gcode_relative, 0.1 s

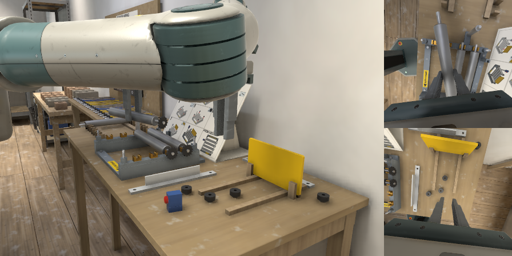R 490 -447 194, 0 0 -100, -18 -98 0, 26. L 537 33 149, 1 0 -100, 99 11 1, 33. Base. Camera -27 -907 375, 65 72 -24, 74 -67 1

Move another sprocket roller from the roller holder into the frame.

T1 G91 G1 X-0.1 Y-0.3 Z-0.1
T2 G91 G1 X-3.6 Y-10.1 Z-15.6 A0.0 B0.0 C-3.9 S21.5
